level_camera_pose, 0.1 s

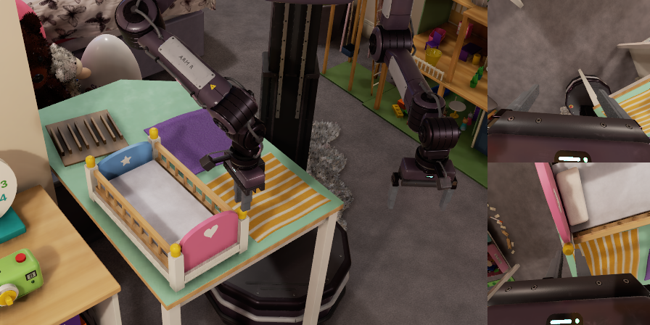R 36 1062 1077, 0 100 0, -47 1 88, 22. L 438 1056 1079, -1 100 0, -100 -1 1, 110. Base. Camera 1964, 2 66 75, 100 -4 0
R509765519500600500453501588022 L610764520499600500400499501110 B500500500

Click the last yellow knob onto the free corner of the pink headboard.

R509766519500600500453501589000
